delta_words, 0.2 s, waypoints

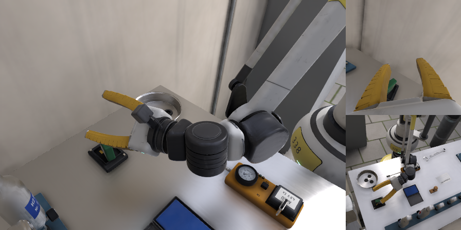R -157 357 384, -85 18 50, 33 -56 76, 74. Camera 492, 1 68 74, 100 -2 0

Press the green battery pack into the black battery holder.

R right 2 up 12 away 1 tipaway 8 ccw 5 tipleft 1 close 1
